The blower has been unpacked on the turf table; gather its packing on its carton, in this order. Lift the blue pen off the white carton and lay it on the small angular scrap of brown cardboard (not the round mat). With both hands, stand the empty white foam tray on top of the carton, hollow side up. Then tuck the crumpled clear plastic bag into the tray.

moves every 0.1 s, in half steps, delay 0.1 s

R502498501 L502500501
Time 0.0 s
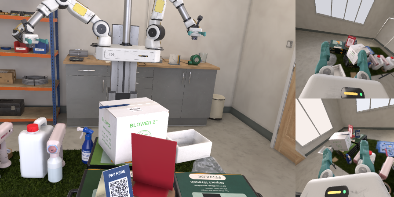C517 R362537570577507437437498423072e369481640 L568513617497507400400502503072e518450675

R502504501 L502504501
R502516501e500518500 L502518501e500518500
R502534501e500536500 L502536501e500536500
R502548501e500550500 L502550501e503548499
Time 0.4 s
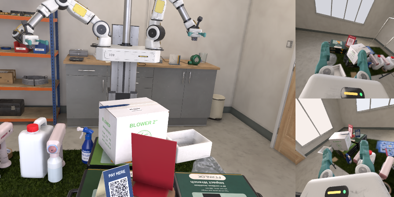C517 R362539570577507437437498423072e369482640 L568515618497507400400502503072e519451674

R502554501e498552499 L502554501e509548496
R502550501e498550499 L502552501e507546497
R502546501e500546500 L502548501e503546499
R502542501e500544500 L502544501e500546500
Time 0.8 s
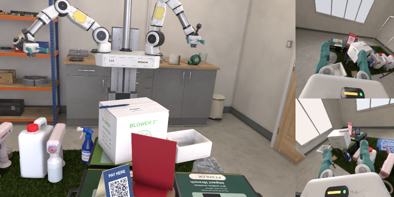C517 R362548570577507437437498423072e368492640 L568525618497507400400502503072e520461674

R502536501e502540501 L502536501e493544503
R502522501e505528503 L503522502e487534506
R502506501
hold
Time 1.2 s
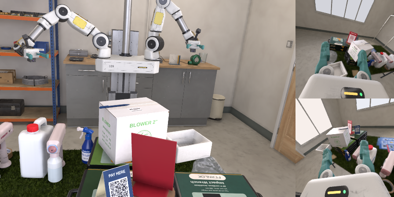C517 R362556570577507437437498423072e369500640 L568532617497507400400502504072e519469674

hold
hold
hold
R526506481495498511476 L515524488506498502490
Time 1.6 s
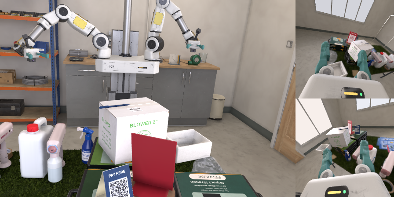C517 R362556570577507437437498423072e369500640 L569532618497507400400502503072e518469675

R553514460490498520460 L532550475511496502478
R579522439486498529460 L547574463516494505500
R593524428483496534460 L554588456518492505474
R598526424483496539462 L552598452522490507500
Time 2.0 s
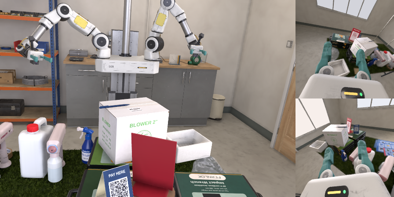C517 R373559561577513437439484422051e371498637 L574542612499514401400500501051e527471670

R595528425483494539500 L543602454523490505500
R594526427483494539500 L531606458523490505500
R594526427483492539500 L519608462523488505500
R594526427483492539500e525502461 L501612468525486506500
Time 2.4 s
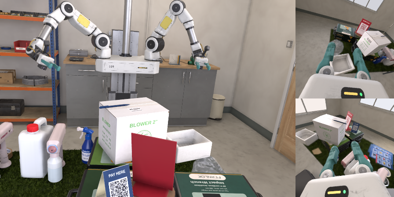C517 R391564546575524438450460423028e377496629 L582562603504528404400496495046e541478660

R594528427483490539500e512514465 L488614474527486505500
R593528428483488539500e489532476 L481614478529486507500
R590524429483488539500e482544477 L480614483530484505500
R587522430483488539500e493544467 L487616483530484505500
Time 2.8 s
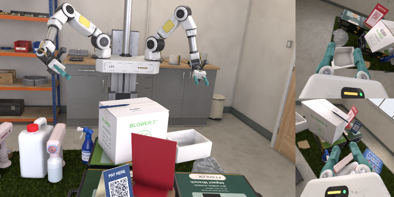C517 R408570533572535441466443425024e379499622 L581581598509542410401494487046e549486650

R587520430484488537500e518536450 L497616482530484505500
R590522429484486537500e538528436 L508616479529484507500e512566432
R590522429484484537500 L513616480529482507500e492576415
R587522430484484537500 L515614481528482504500e471582404
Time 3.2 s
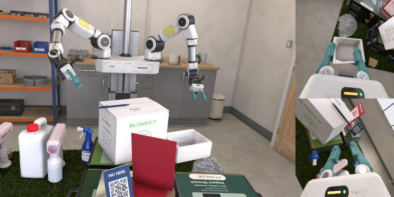C517 R427575517567547443492428431024e381507613 L581607593516561422403494475046e553498639

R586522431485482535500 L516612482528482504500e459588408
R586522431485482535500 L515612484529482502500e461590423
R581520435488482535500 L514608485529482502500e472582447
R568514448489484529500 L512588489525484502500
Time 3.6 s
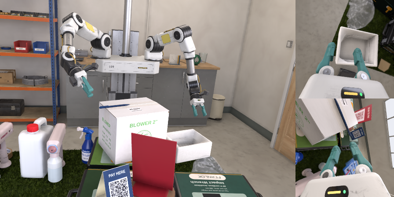C517 R444580503562557446519423439024e396511600 L584629589522575437407497463046e548514622

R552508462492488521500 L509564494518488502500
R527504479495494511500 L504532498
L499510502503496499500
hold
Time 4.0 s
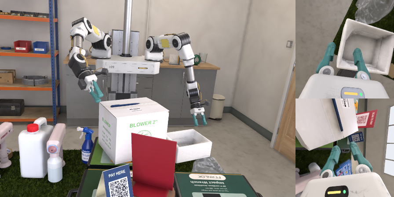C517 R454583496559562449533424444024e410516593 L586641587525581446410499457046e546525618

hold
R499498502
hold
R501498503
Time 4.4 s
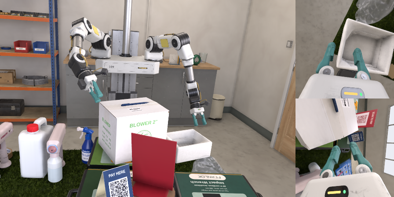C517 R453582496559562448532423444024e410516593 L585641587525581447410500457046e546525618

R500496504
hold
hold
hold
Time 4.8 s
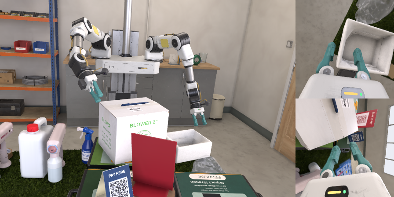C517 R453582496559562448532423444024e410516593 L585641587525581447410500457046e546525618

R508498503507508497497
R517498503511518493496
R524496503518526490500
R527496505522528488500
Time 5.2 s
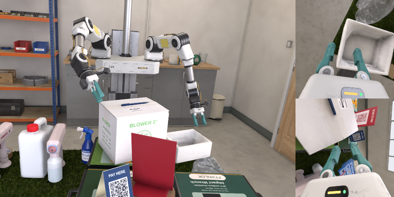C517 R455582496557563447526426438020e411515593 L585641587525581447410500457046e546525618

R528496504523530486497 L501498503
R528498504523532486495
R527498503523532486500
R527498503523532486500
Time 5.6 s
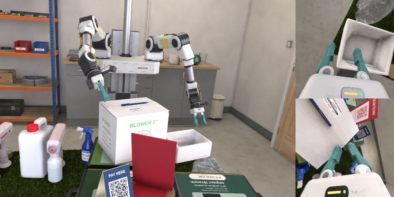C517 R460582496552566446507434425015e418512593 L586641587525581447410500457046e546525618

R527496503523532486500
R527496505523532486496
R527498505523532486500
R526498504523532486500
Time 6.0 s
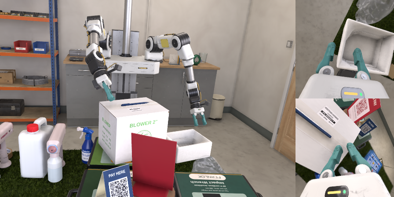C517 R467582497547571447482449416011e427511594 L586641587525581447410500457046e546525618

R526498504523530486500
R526496504525530487497
R526498504526532486500
R526498504523532486500
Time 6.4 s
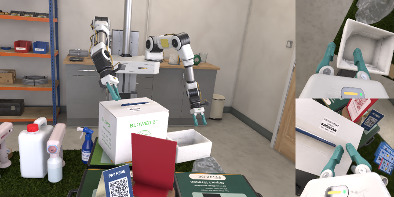C517 R472582497543575450460466415006e435512594 L586641587525581447410500457046e546525618

R527498505523532486500
R528496504523532486500
R528498504523532486500
R528502504523530486494
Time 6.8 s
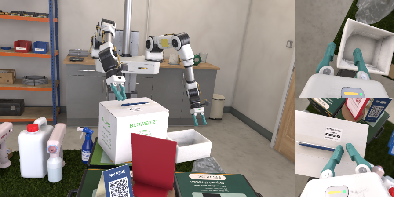C517 R478582497539579453439484422006e442515595 L586641587525581447410500457046e546525618

R525516506520526487500
R515528510515522491500
R500530519509510494500
R485522528504498498500
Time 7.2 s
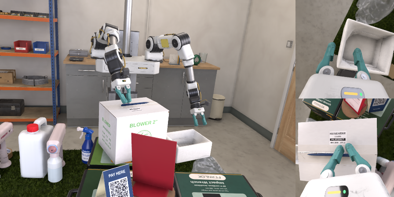C517 R482585498538582457427498431005e446520595 L586641587525581447410500457046e546525618

R474510541500488500500
R472504548500484500500
R475504555500482500500e467452507
R480502554502480501500
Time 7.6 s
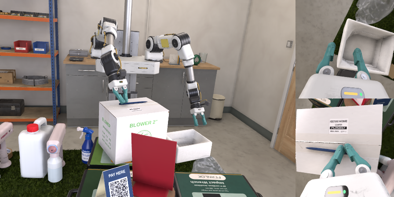C517 R478588505542582460432499427000e444513596 L586641588525581447410500457046e546525618

R488490549502478501500
R494476539502476501510
R495468527502472504509
R491470518505464508514
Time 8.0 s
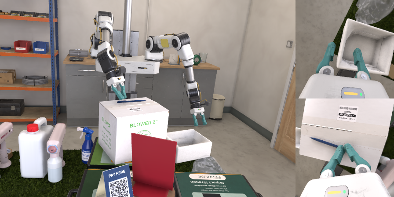C517 R477585514546582467443499418000e438505598 L586641587525581447410500457046e546525618

R487476513505460510500
R486482510505458510512
R487486513504458509500
R487488513505460508506e503526488
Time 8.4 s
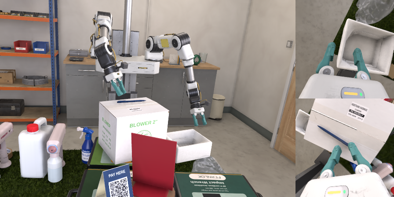C517 R475581516548586482467498406021e437505598 L586641587525581447410500457046e546525618

R488490511503468507500e506524490
R491492511504476505500
R496496507502486504500
hold
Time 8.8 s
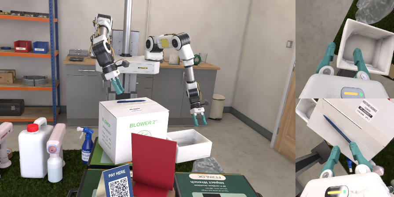C517 R473580518546588493487500401024e438509596 L586641587525581447410500457046e546525618

hold
hold
R498498503
R497502501498496499503
R495510492494486498500
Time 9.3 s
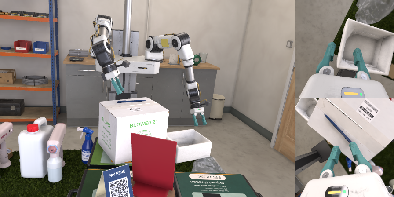C517 R473580518546589494488500401024e438509596 L586641587525581447410500457046e546525618

R497520486489478498504
R501530484489474498500
R509536486491478499500
R514538492
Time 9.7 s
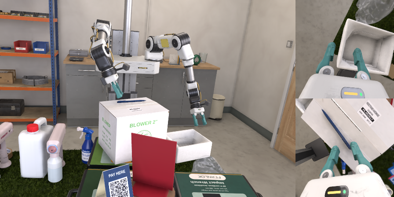C517 R473583515547588496500495400028e437516593 L586641587525581447410500457046e546525618

R514528500
hold
hold
R500500504
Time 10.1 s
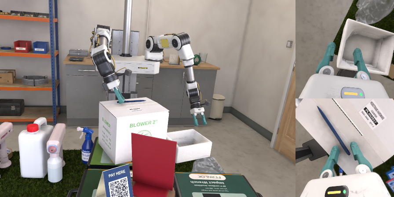C517 R475589514547588496506493400028e438522592 L586641587525581447410500457046e546525618

hold
R500500504500500500480
hold
hold
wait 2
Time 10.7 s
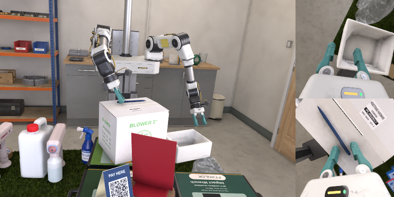C517 R475589514547588496506493400022e438522592 L586641587525581447410500457046e546525618

hold
hold
hold
R498486503500500500497
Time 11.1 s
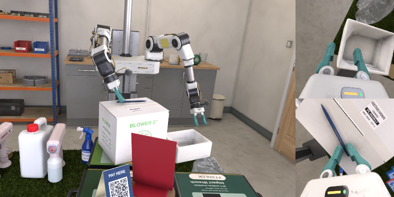C517 R475589514547588496506493400006e438522592 L586641587525581447410500457046e546525618

R497470505
R495460511
R495460516
R496474514
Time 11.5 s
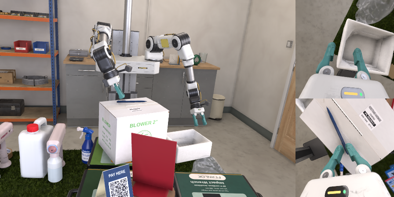C517 R475584515547588496505493400000e438518593 L586641587525581447410500457046e546525618

R497488508500500500507
hold
hold
R498498503500500500518
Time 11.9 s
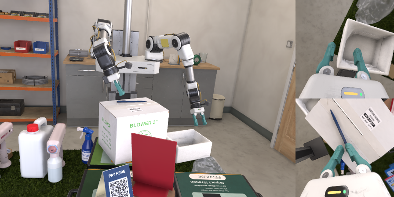C517 R475582516547588496505493400004e438515594 L586641587525581447410500457046e546525618

hold
hold
hold
R497500501
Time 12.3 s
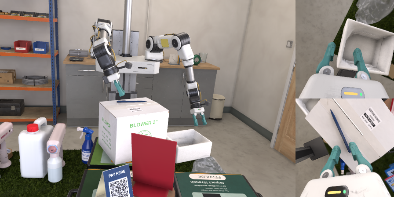C517 R475582516547588496505493400022e438515594 L586641587525581447410500457046e546525618

R493514496500496500500
R490528489500490500500
R493536493500490500500
R497532498
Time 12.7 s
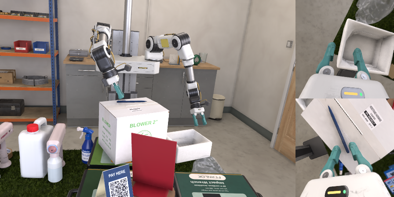C517 R474585515547588498509493401022e437519592 L586641587525581447410500457046e546525618

R499520502
hold
hold
R498498503500500500486
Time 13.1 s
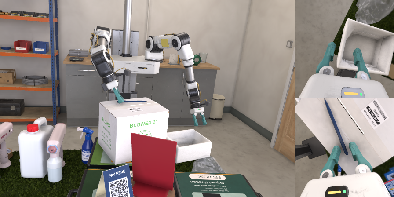C517 R474589514547588499511493401022e437524591 L586641587525581447410500457046e546525618

hold
hold
hold
R497498505
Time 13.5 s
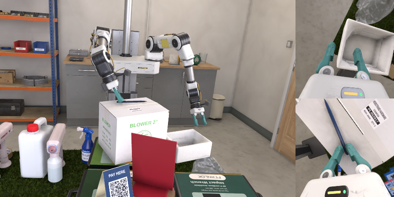C517 R474589514547588499511493401006e437525591 L586641587525581447410500457046e546525618

R480498502500504500500
R459498498500506500500
R444498495500508500500
R441500496500510500500
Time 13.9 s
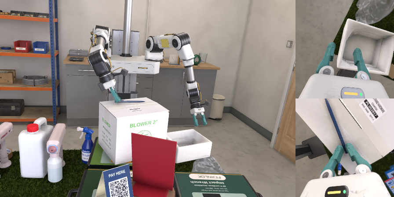C517 R471589514547588498508493401005e436523591 L586641587525581447410500457046e546525618

R439498495500512500500
R441500496500512500500
R441500496500512500500
R441500496500510500500
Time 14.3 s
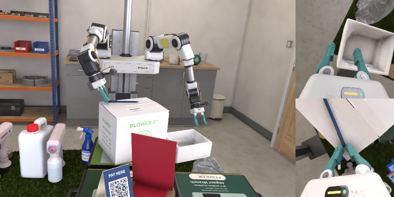C517 R458589512547588494500493400005e431520591 L586641587525581447410500457046e546525618

R444498495500510500500
R451498495500510500500
R471498498
R487498501
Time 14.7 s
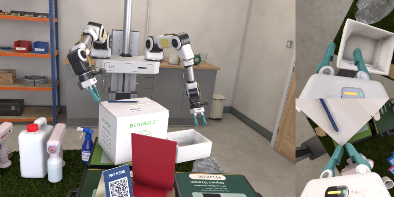C517 R448589510547588491493493400005e427519591 L586641587525581447410500457046e546525618

hold
hold
hold
R498498503
R497498505
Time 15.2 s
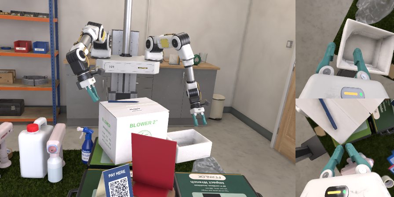C517 R448589510546588491493493400005e426519591 L586641587525581447410500457046e546525618

hold
hold
hold
R516482505500496500511
R535468508500492500515
